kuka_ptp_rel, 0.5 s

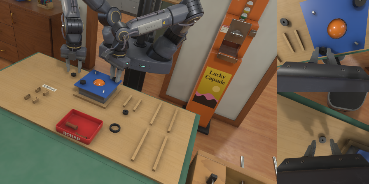R joints 35 35 39 108 -53 56 20, 438 -258 52, 0 0 -100, -24 97 0, 43. L joints -12 55 32 82 -47 69 -149, 481 -38 93, 0 1 -100, -49 -87 -1, 23. Torso joints 538. Base. Camera 1283 116 634, -81 -3 -59, -17 97 18

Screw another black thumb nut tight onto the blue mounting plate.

L: PTP_REL {A1 1.37, A2 0.43, A3 2.19, A4 0.48, A5 -1.88, A6 0.39, A7 -12.65}
L: GRIP(33.3)
